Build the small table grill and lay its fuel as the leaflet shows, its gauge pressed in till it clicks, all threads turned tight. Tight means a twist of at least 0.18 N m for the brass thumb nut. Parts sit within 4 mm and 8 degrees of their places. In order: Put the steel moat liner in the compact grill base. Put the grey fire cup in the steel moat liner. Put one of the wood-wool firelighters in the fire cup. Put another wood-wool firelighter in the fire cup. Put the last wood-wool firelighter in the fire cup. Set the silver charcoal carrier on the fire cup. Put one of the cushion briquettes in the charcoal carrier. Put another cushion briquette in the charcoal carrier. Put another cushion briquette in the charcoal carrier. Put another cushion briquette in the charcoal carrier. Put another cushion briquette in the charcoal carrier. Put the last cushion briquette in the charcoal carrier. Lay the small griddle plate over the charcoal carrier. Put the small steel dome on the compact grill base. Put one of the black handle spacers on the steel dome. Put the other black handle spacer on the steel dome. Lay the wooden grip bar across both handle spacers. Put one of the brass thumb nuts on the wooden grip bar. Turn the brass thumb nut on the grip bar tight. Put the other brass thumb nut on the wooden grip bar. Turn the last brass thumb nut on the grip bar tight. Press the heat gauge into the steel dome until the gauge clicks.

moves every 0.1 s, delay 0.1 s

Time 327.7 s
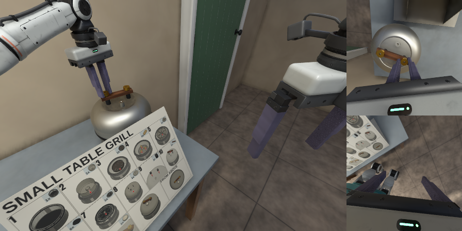C539 R558563297500600500599500516128e618505254 L435575370500600500452500412025e414526301

hold
hold
hold
L500494500
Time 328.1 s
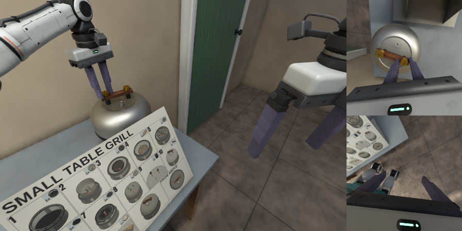C539 R558563297500600500599500516128e618505254 L435575370500600499451500413035e414526301

L500484500
L495474496
L486467490
L474475482500500500515
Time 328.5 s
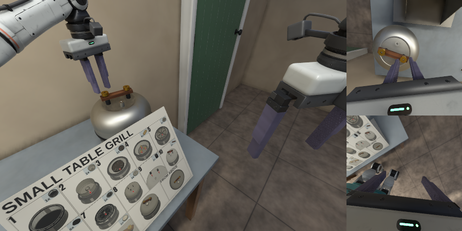C539 R558563297500600500599500516128e618505254 L434567369500600500451500413035e415523301

L463496475e455501479
L456515470500500500500
L452523467
L452525466
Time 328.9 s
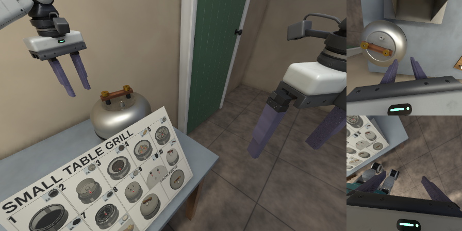C539 R558563297500600500599500516128e619505254 L418567358500600500451500413050e398523292

L452525466
L451525466
L451525466
L452525466
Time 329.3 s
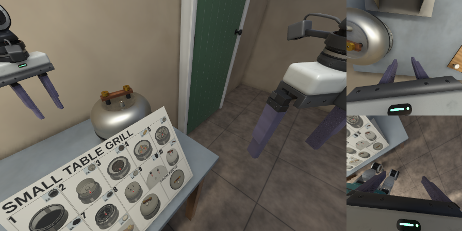C539 R558563297500600500599500516128e619505254 L396578343500600500451500413050e379532276

L452525467
L451525467
L451525466
L452525466
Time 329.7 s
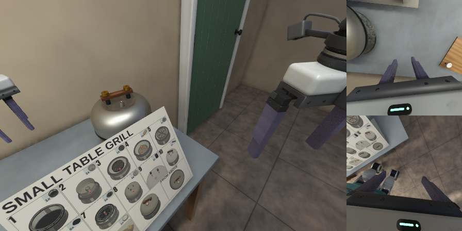C539 R558563297500600500599500516128e619505254 L375589329500600500451500413050e368537258

L452525466
L451524466
L451524466
L451525467
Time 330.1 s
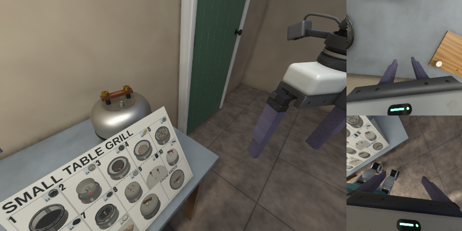C539 R558563297500600500599500516128e619505254 L354600314501600500451500413050e363539241

L451525467
Re500500500 L452525466e499503481
L452525466
L453524468
